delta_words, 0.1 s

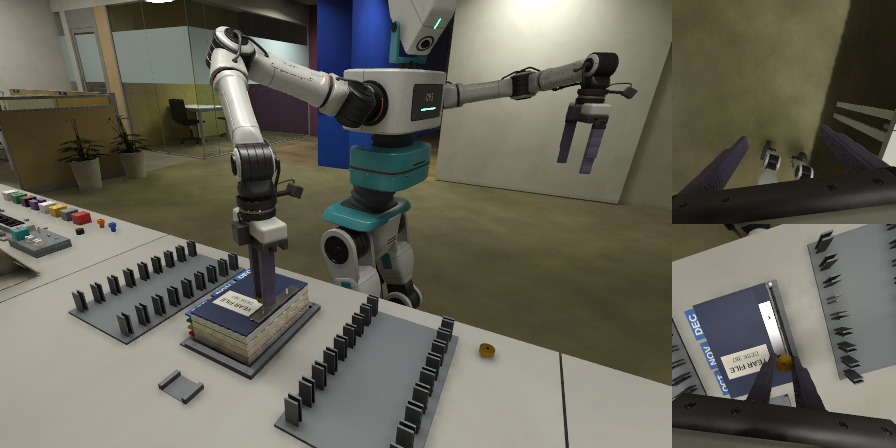R -134 387 581, 1 100 0, 59 -1 -81, 27. L 686 211 1000, 0 100 0, -14 0 -99, 128. Base. Camera 512, 0 38 93, 100 -1 0

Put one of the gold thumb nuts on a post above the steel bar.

R left 5 down 2 away 3 ccw 1 close 27 L right 0 B500500500
